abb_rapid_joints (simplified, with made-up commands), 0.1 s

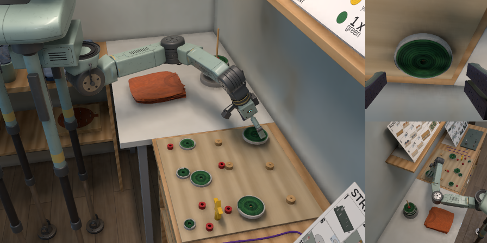R joints -30 92 83 98 114 92 102, 826 -149 868, 44 9 -89, -20 98 0, 110. Torso joints 608. Base. Camera 450 -1233 1728, 8 80 -60, 99 -10 0
MoveAbsJ [-29.9,91.7,82.7,98.5,113.9,92.1,101.8], v10, fine, tool0;
g_MoveTo 110.0;
Set_torso [608.3];
Set_base [0.0,0.0,0.0];

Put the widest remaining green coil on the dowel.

MoveAbsJ [-29.4,91.4,83.0,98.2,114.3,91.6,101.5], v60, fine, tool0;
Set_base [0.1,0.0,0.0];
